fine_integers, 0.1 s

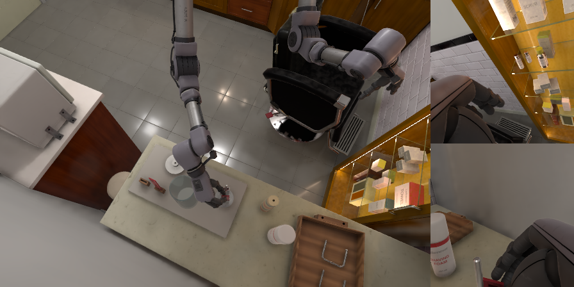R 681 -316 181, 28 54 -80, 93 -35 8, 9, tips 15 34 124, 21 58 125, 5 57 125, -12 43 56, -28 40 50. L 557 285 379, 11 -5 -99, -5 -100 5, 96, tips 15 12 123, 26 -105 124, 5 -106 125, -16 -106 122, -40 -102 103. Base. Camera 829 -397 1054, -37 13 -92, 33 94 0
68057,-31602,18116,-22239,-15808,-8136,857,1488,3361,12444,2136,5755,12529,500,5681,12502,-1175,4271,5614,-2780,4039,5049,55679,28519,37888,30862,-689,1776,9600,1502,1197,12309,2592,-10542,12444,500,-10618,12530,-1612,-10636,12167,-3972,-10202,10318,0,0,0

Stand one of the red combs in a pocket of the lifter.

67629,-32558,19993,-22347,-15565,-8228,2426,1488,2617,12447,2238,6573,12531,500,6484,12510,-1176,4126,6056,-2781,3942,5442,55662,28509,37878,30862,-689,1774,9600,1500,1195,12310,2592,-10540,12445,500,-10616,12531,-1612,-10635,12167,-3972,-10201,10319,17,-11,-3
